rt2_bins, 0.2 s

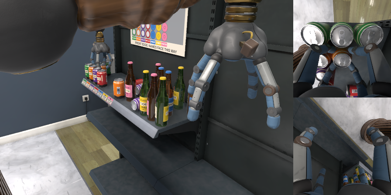R 504 -644 299, 0 0 -100, 0 100 0, 195, tips 0 -110 179, 109 0 179, 0 109 179, -109 0 179. L 711 559 100, 0 0 -100, 69 72 -1, 59, tips 0 40 177, 40 0 177, -1 -39 177, -39 0 177. Base. Camera 81 -921 502, 53 76 -38, 82 -57 1

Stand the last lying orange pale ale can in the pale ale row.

0 128 128 128 128 128 128 0 128 128 128 128 128 128 128 128 128 128 128 128 128 128 127 128 128 128 179 128 141 133 148 128 137 128 109 137 109 128 137 128 128 128
